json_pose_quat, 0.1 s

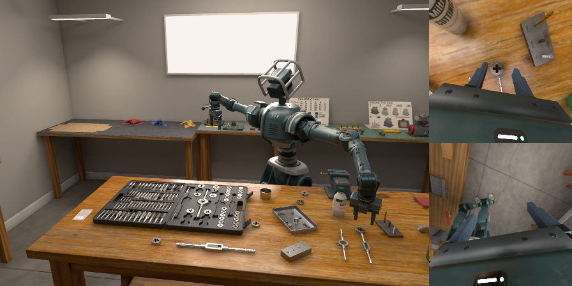R 301 -368 241, 0 1 -100, 0 -100 -1, 110. L 154 746 64, -28 -15 -95, -44 90 -1, 54. Base. Camera 1229 1502 756, -42 -86 -29, -90 44 -1
{"right": {"position": [0.301, -0.368, 0.241], "rotation": [0.004, -1.000, 0.000, 0.000], "gripper": 0.110}, "left": {"position": [0.154, 0.746, 0.064], "rotation": [0.155, 0.225, -0.961, 0.040], "gripper": 0.054}, "base": [0.000, 0.000, 0.000]}

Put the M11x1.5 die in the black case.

{"left": {"position": [0.154, 0.746, 0.054], "rotation": [0.155, 0.221, -0.962, 0.039]}}
